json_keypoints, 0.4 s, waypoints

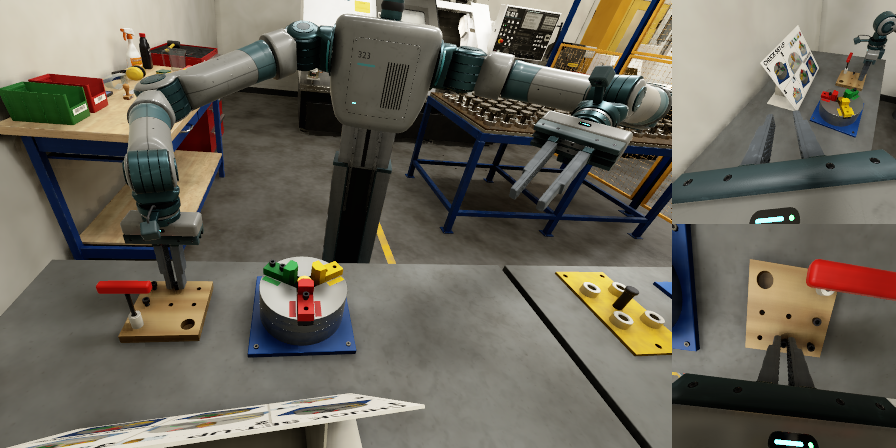R 676 -379 42, 0 0 -100, 21 -98 0, 12. L 658 246 353, 61 -57 -54, -68 -73 -1, 32. Base. Camera 1147 -49 567, -83 -2 -56, -10 99 12
{"right": {"points": [676.3, -379.4, 162.4, 673.1, -363.7, 42.4, 679.9, -394.7, 42.4]}, "left": {"points": [584.3, 315.2, 417.8, 640.0, 227.3, 352.5, 676.0, 265.5, 352.8]}, "base": [0.0, 0.0, 0.000]}

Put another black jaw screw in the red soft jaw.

{"right": {"points": [676.0, -379.0, 179.8, 674.4, -369.1, 59.8, 678.7, -388.9, 59.8]}, "left": {"points": [584.2, 314.9, 417.9, 639.9, 227.1, 352.6, 675.8, 265.3, 352.9]}}
